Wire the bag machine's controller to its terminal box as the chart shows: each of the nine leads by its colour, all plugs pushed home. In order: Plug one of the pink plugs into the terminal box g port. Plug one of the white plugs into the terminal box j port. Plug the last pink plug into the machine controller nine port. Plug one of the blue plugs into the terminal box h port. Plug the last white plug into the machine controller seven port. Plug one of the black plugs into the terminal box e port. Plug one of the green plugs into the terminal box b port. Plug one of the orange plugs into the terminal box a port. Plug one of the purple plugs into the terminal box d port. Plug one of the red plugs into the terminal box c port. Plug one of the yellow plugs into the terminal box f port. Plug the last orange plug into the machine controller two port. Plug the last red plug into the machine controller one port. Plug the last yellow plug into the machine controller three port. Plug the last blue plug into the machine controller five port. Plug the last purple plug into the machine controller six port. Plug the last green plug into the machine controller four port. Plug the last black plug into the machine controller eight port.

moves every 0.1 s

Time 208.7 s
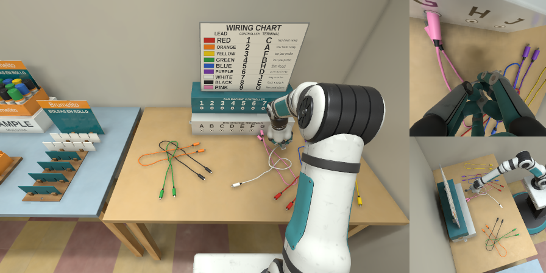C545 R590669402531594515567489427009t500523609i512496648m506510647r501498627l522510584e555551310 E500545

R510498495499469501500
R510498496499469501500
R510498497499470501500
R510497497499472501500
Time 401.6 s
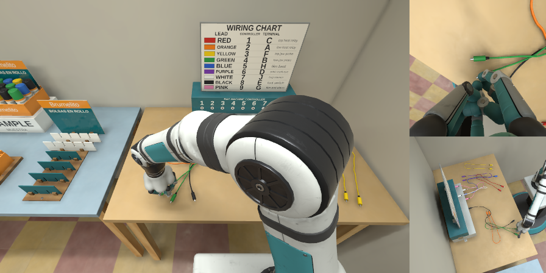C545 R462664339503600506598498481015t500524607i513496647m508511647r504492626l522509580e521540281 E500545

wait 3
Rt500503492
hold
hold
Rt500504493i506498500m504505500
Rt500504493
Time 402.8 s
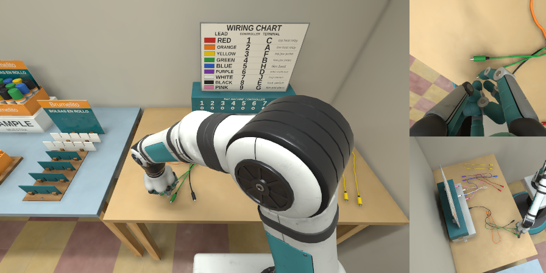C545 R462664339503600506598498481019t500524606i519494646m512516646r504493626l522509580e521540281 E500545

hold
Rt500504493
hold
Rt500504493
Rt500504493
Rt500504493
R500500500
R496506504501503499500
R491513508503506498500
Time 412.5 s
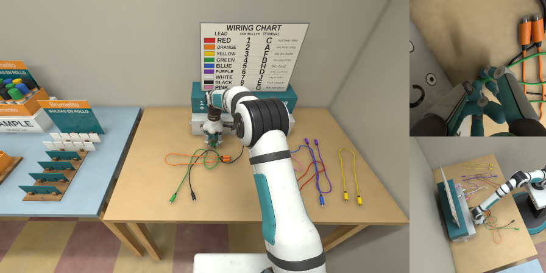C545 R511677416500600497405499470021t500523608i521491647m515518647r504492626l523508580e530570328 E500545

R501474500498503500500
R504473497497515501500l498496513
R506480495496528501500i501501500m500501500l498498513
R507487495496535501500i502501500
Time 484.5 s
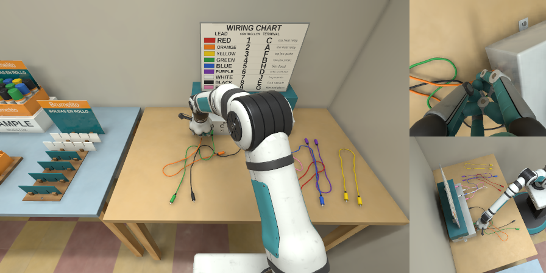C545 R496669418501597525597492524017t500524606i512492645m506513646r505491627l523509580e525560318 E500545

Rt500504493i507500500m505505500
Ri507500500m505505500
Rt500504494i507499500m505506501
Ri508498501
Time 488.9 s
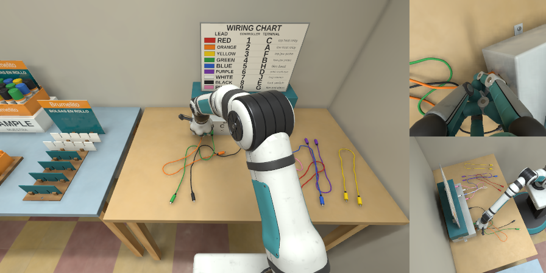C545 R497670421500595531595490528013t500524606i506492647m500508646r504490626l523509580e525559318 E500545

hold
hold
Rt500504493i502509500r507494488
Rt500504494
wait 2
R501498500t500504493
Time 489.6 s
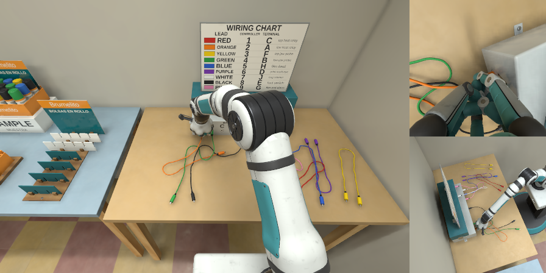C545 R497670421500595531595490528013t500524605i506492647m500508646r504490626l523509580e526559318 E500545

R501498496
R501499494m506494500
R501499493i499509499m503493498
R501499494501500500500t500504494i497509497m501492497
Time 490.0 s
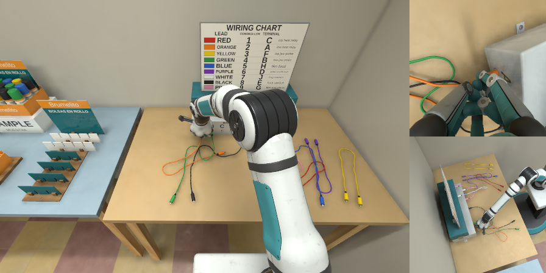C545 R497670418500595533595490528015t500524607i511494650m505510649r505491626l523509580e526558315 E500545

R500499495i494508496m498491496
R500499496i492508495m497490495
Rt500503493i492507495m496489495
Rm496489494r507493488l498497512
hold
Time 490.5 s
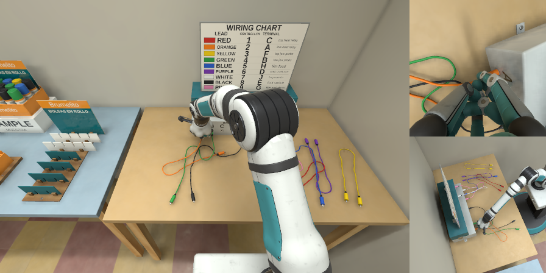C545 R496670417500594533595490528014t500524606i511495649m505510649r505491626l523509580e526557315 E500545

hold
hold
hold
Rt500504494i506498501m504505501
Rt500504493i506497501m504505501
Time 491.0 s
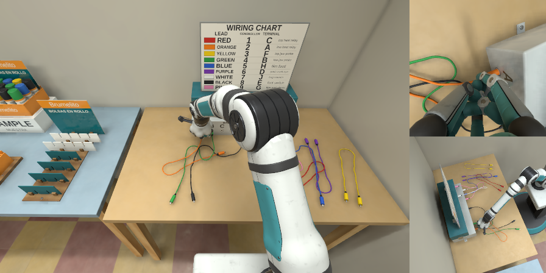C545 R496670417500594533595490528013t500524605i510495649m503508647r505491626l523509580e526557315 E500545

Rt500503493
Rt500503493i506497501m504505500
Ri502500500m505505500
Rt500504494i503501499
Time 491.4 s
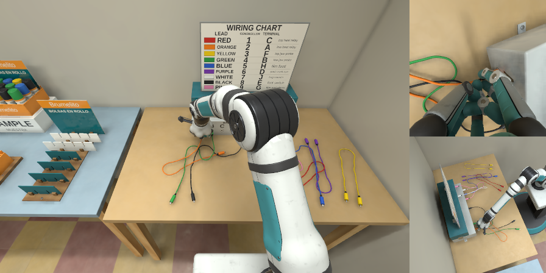C545 R496670417500594533595490528018t500524606i517492650m508514648r505491626l523509580e526557315 E500545

Rt500504494i503501499m503503500
Ri504500499m502501499
Ri502500499
Ri501500498
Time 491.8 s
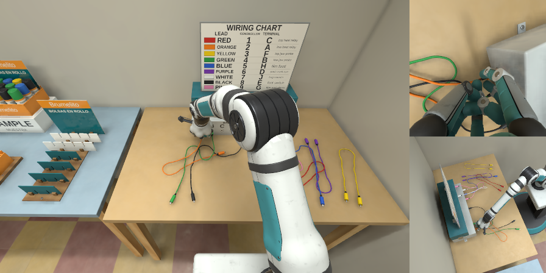C545 R496670417500594533595490528020t500524607i519493648m511516647r505491626l523509580e526557315 E500545

Rr507493488
Rr507493488
R501497498
R501488492
R502479483499500500500
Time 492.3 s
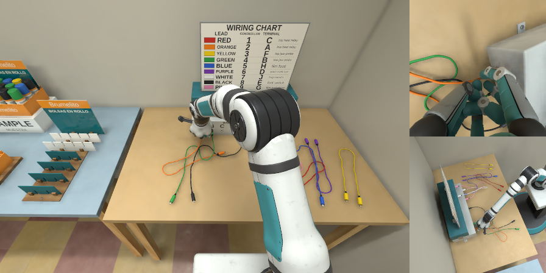C545 R497668416500595533595490528021t500524607i519493647m512516647r505491626l523509580e526555313 E500545

R505476470497500500500
R511479458496500500500
R523486456497501500500
R535494458498501500500
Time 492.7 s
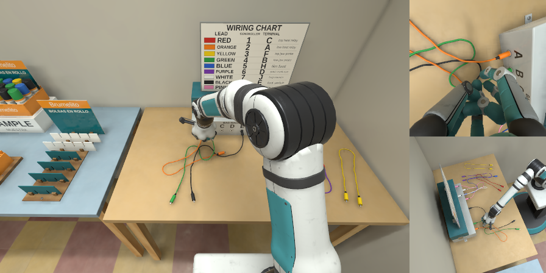C545 R502660400501596529596491528021t500524608i520493647m512516647r505490626l523509579e531545301 E500545

R542499462498501500500
R544501464
R546501468499501500500
R549501473499502500500r507493488
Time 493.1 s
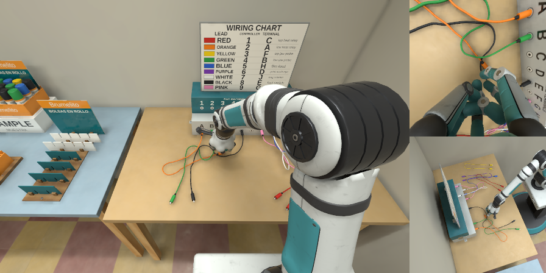C545 R520660385500596528596492527021t500524606i520493647m512516647r505491626l523509580e539539288 E500545

R552502482499502500500
R555502491499502500500
R556502496499503499500
R557501498499503499500
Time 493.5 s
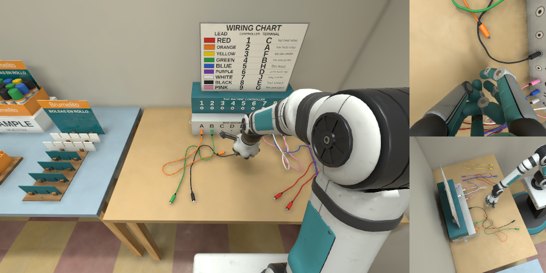C545 R543661380501596527597492524021t500524608i520493647m512516647r505491626l523509580e545537284 E500545

R557501499499503499500
R557501499500503499500
R556501499500502500500
R556502499500502500500
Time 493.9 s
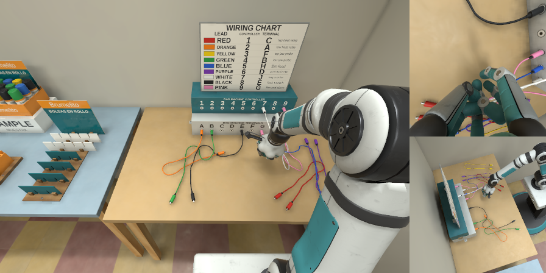C545 R568662379502597526598493520021t500524606i520493647m512516647r505491626l523509580e551538285 E500545

R556502498499503499500
R556501499499503499500
R556502499500503499500
R556502501500503499500
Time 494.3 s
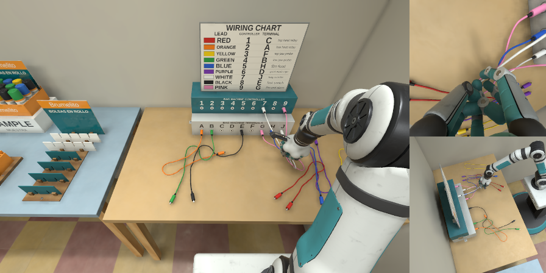C545 R593663379503597525598493516020t500524607i520493647m512516647r505491626l523509580e559540289 E500545

R554501508
R551501517499502500500
R545502528
R540501537500501499500
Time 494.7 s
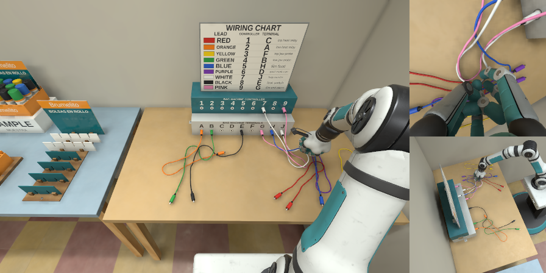C545 R615664386503597524599494514020t500524607i519493646m512516647r505491626l523509580e570547299 E500545

R537501541
R535500541501501499500
R532500537
R528500532501501499500
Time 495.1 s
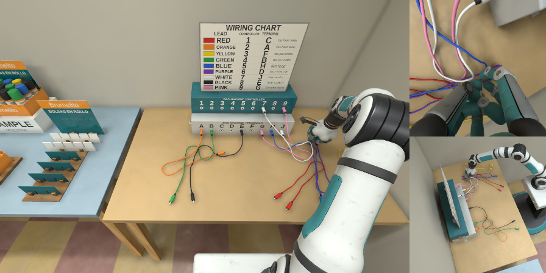C545 R631665404504597524599493513020t500524607i519493646m512516647r505491626l523509580e579560311 E500545

R521500524
R514499516500501500500
R507498507
hold
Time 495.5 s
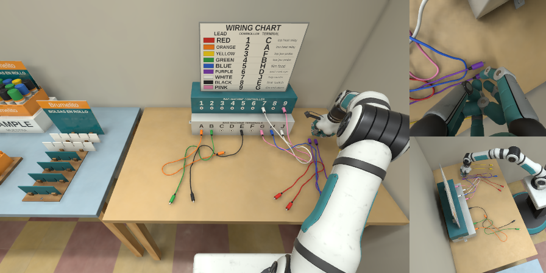C545 R638665412504597523599493512020t500524608i519493646m512516647r505490626l523509580e583568317 E500545

R499499499
hold
hold
hold
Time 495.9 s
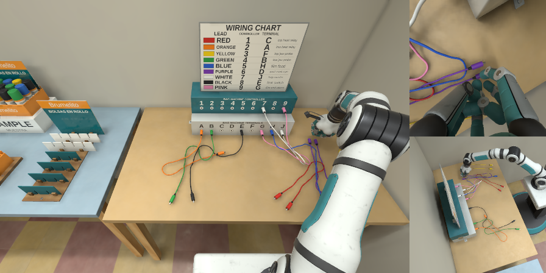C545 R638665412504597523599493512020t500524607i519493646m512516647r505491626l523509580e583568317 E500545

hold
hold
R498499499
hold
hold
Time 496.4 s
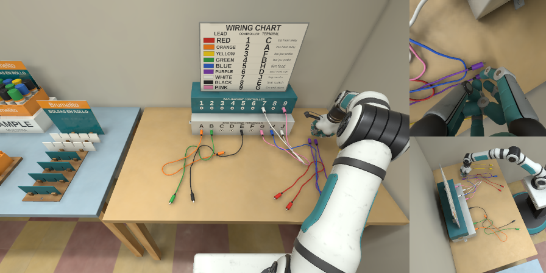C545 R637665412504597524599493512020t500524608i519493646m512516647r505490626l523509580e583568317 E500545

hold
hold
hold
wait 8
R494510498499500500500
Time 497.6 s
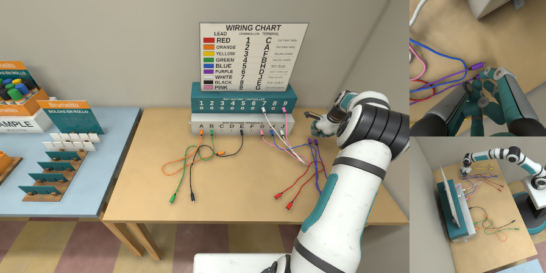C545 R637666412504597523599493512020t500524606i519493646m512516647r505491626l523509580e583568317 E500545

R489522496498500500500
R491525496498501500500
R496519497499501500500
R498512498
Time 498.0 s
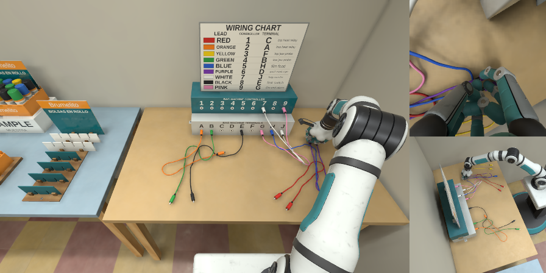C545 R634676410504598521599494511021t500524608i519493646m512516647r505490626l523509580e583570319 E500545

R499506499
R500503499
R500503499i500501500
R500504499i500502501m501500500
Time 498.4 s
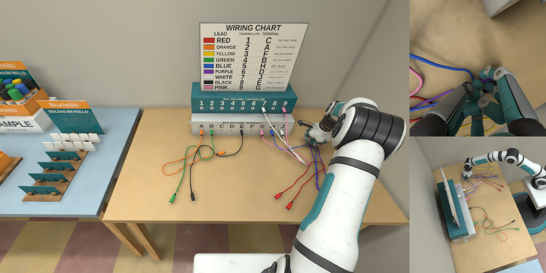C545 R634678411504598521599493511021t500524606i520492647m511517647r505491626l523509580e583571320 E500545

R500503499i499503501m502500500
R499502499i499505500m503499500
Ri499506500
Ri499506499m504497500
Ri499506499m504496500
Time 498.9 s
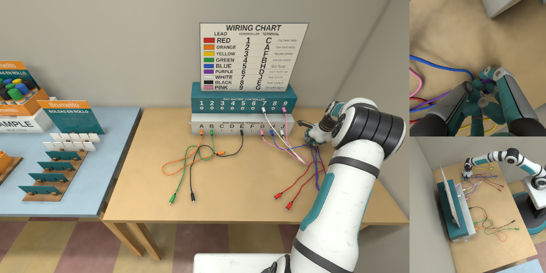C545 R634678411504598521599494511022t500524608i519494647m512518647r505490626l523509580e584571320 E500545

Rm504495500
R501500499i499506498m504494500
R501497499m504493500
R500493498i499506498m503492499
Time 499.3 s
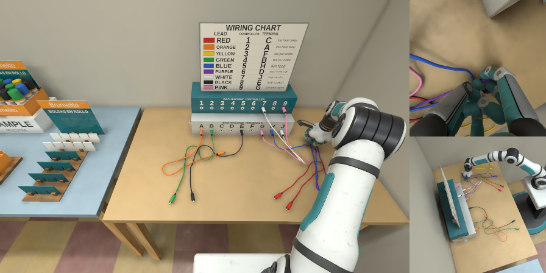C545 R634677411504598521599494511022t500524606i521494647m514517648r505491626l523509580e583571320 E500545

R498490497m502491498
R497488496i496506497m499491496
R497488496i495506496m498491495
R498490497
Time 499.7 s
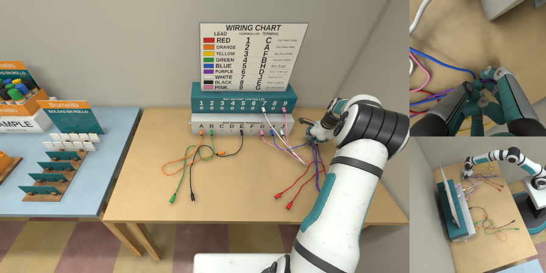C545 R633673409504598521599493511021t500524607i520493646m512516647r505491626l523509580e582568318 E500545

R499493498
hold
hold
hold
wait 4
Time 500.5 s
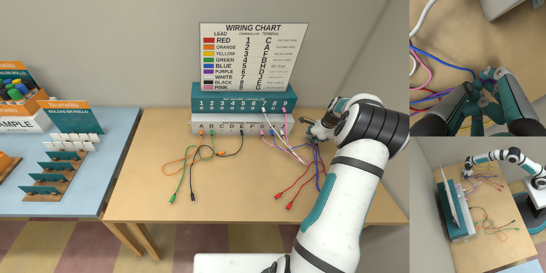C545 R633672409504598521599494511020t500524607i519493646m512516646r505491626l523509580e582567317 E500545

R497493492500494500500
R495487486500488500500
R495482482500483500500
R495483480500480500500
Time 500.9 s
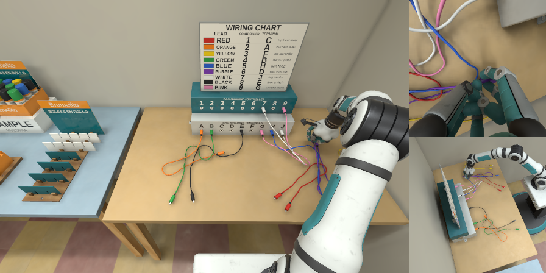C545 R631666403500598521595493531020t500524607i519493646m512516646r505490626l523509580e581563313 E500545

R495484480500478500500
R493485480500478500500
R493488480499477500500
R493490480499476500500
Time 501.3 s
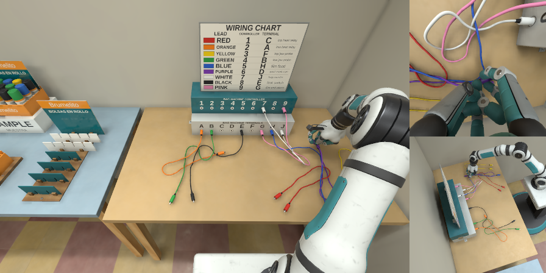C545 R628661395493598520579493561020t500524607i519493646m512516646r505491626l523509580e580557307 E500545

R493492480500476500500
R493493481500476500500
R493495481499475500500
R493496481499475500500
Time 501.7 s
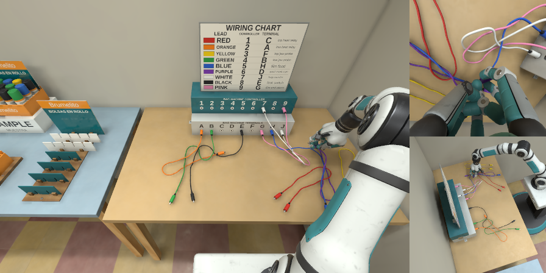C545 R625659387487598516551493586021t500524608i519493646m512516646r505490626l523509579e579553303 E500545

R492497482500475500500
R491498482500475500500
R490498482500476500500
R489499481499476500500
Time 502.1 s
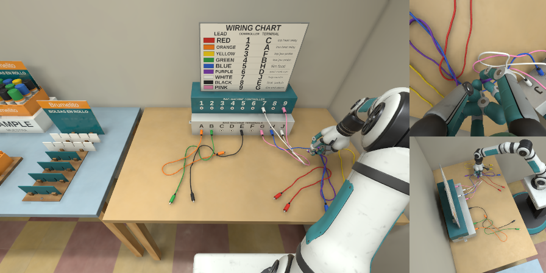C545 R620658379482598510516493599020t500524606i519493646m512516646r505491626l523509580e577551300 E500545

R488499480499477500500
R486501480500479500500
R483502480500481500500
R481502480500481500500
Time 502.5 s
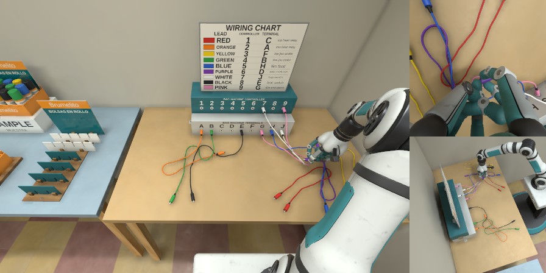C545 R614659370480598504484493598021t500524607i519493645m512516646r505491626l523509580e574548297 E500545

R480503480499482500500
R480503480499482500500
R478504481500482500500
R476504483500484501500
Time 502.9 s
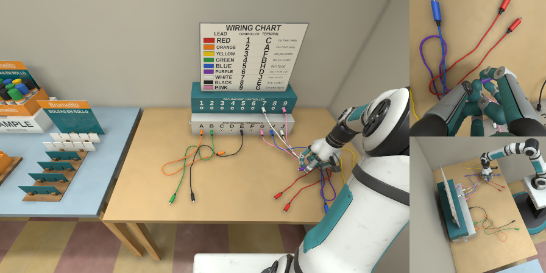C545 R604661362480598498458493590021t500524607i519493645m512516646r505490626l523509580e570544293 E500545

R473504484500488500500
R470505485500492500500
R468505487500498500500
R467504489499503500500
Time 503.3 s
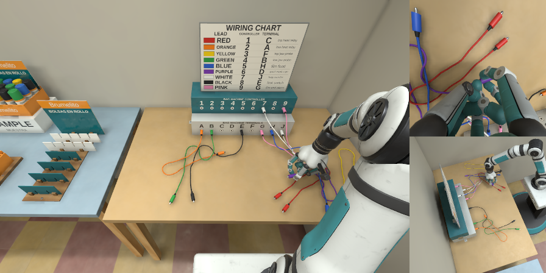C545 R591663356480598496450493586021t500524607i519493645m512516646r505491626l523509580e564541289 E500545

R466504492500506501500
R465504494500507501500
R465503495500507500500
R466502497500507500500
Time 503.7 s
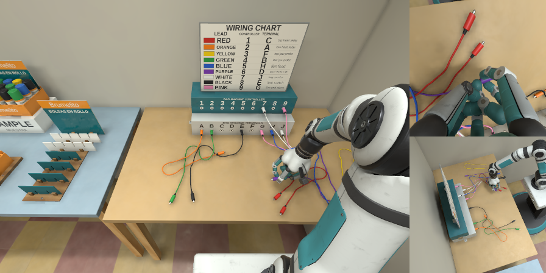C545 R576665354480598498459494591021t500524608i519493645m512516646r505490626l523509579e558538285 E500545

R471502499500508501500
R478501500500508501500
R488501499500505501500
R496500499
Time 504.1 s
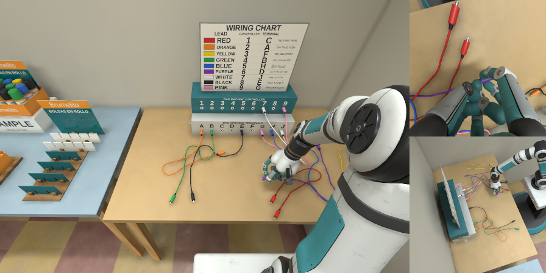C545 R568666354479598500468494594020t500524606i519493645m512516646r505491626l523509580e555537283 E500545

R500499499
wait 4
R501500499
hold
hold
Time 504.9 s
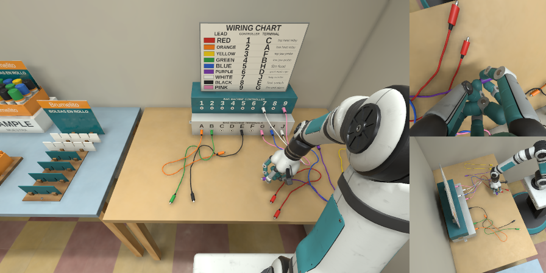C545 R568666354479598500468493594020t500524607i519493645m512516646r505490626l523509580e555537283 E500545

hold
hold
R493499504500503500500
R485500509500506500500
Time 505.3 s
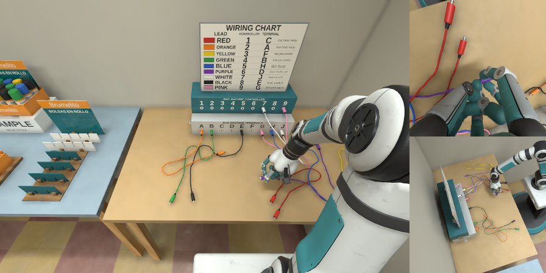C545 R565666356479598500471494595020t500524607i519493645m512516646r505491626l523509580e554537284 E500545

R480500512500507500500
R478500512501508500500
R478500512501510500500
R478500512500510500500
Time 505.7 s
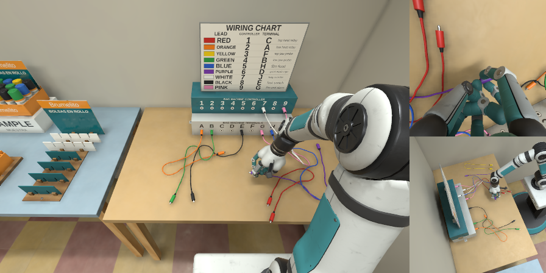C545 R556667362480598503484494598020t500524608i519493645m512516646r505490626l523509579e552538285 E500545

R478500513500510500500
R478500512501510501500
R478500511501509501500
R477500511500509500500
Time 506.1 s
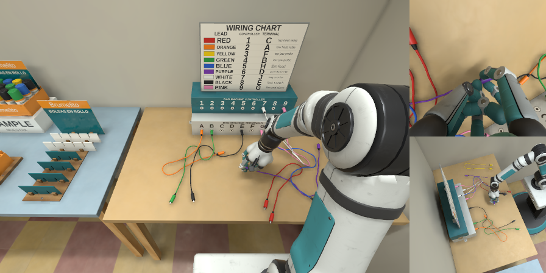C545 R546667367480598506498494600020t500524606i519493645m512516646r505491626l523509580e550538288 E500545

R476500511500508500500
R476500510501507501500
R478500509501506501500
R481499507500504500500
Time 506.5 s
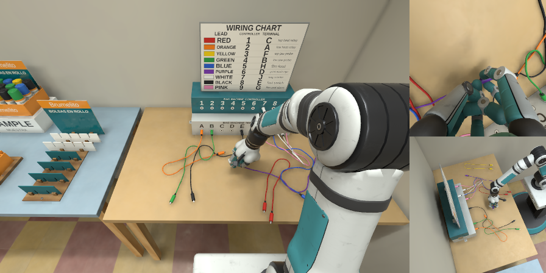C545 R536668372481598508508493599020t500524607i519493645m512516646r505490626l523509580e547539290 E500545

R489499504500502500500
hold
hold
hold
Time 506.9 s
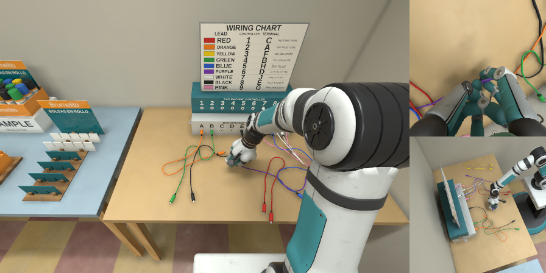C545 R534668373481598508509493599020t500524607i519493645m512516646r505490626l523509579e546539291 E500545

hold
hold
hold
R494499505500503501500
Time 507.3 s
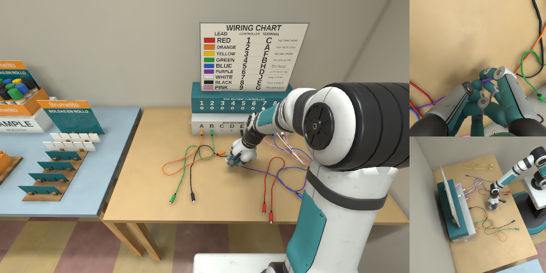C545 R534668373481598508510493599020t500524607i519493645m512516646r505491626l523509580e546539291 E500545

R486499511500506501500
R482500514500508500500
R481500515501510500500
R481500516501511501500
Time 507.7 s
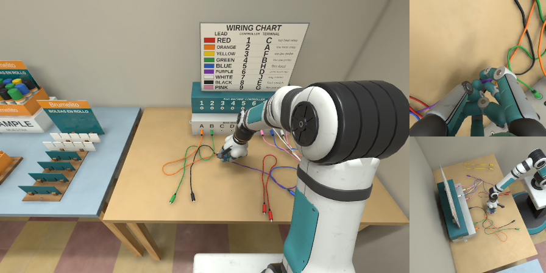C545 R526668380482598511523493597021t500524608i519493645m512516646r505490626l523509579e543541295 E500545

R480499515501511501500
R480499514501512501500
R481500513500515501500
R486500514500519501500
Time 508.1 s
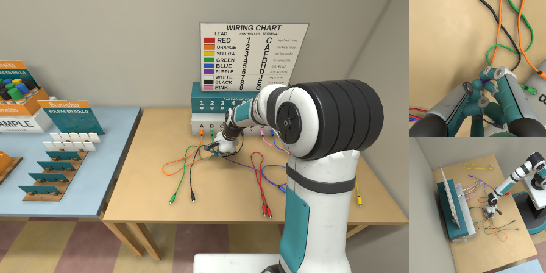C545 R517669387484598515543494590020t500524606i519493645m512516646r505491626l523509580e540543299 E500545

R493500513501522500500
R503500508501524500500
R511500504501526501500
R514500503501527501500
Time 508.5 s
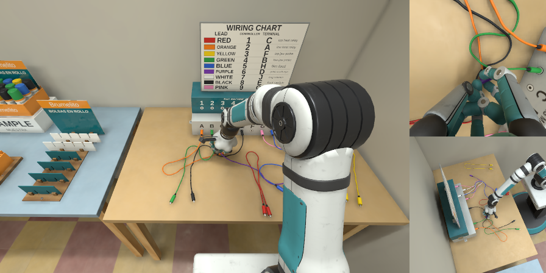C545 R519669391490597521573493567021t500524607i519493645m512516646r505490626l523509580e539544300 E500545

R515501504501526500500
R515501507501524500500
R515502510500522500500
R515503514500518500500
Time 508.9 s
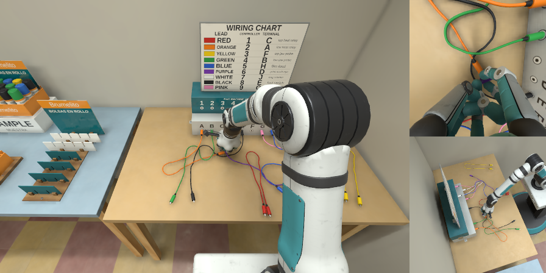C545 R525670395498597523592493538021t500524607i519493645m512516646r505490626l523509579e539545302 E500545

R515503518501513500500
R515504520501510500500
R514504522501508500500
R513507522501506500500
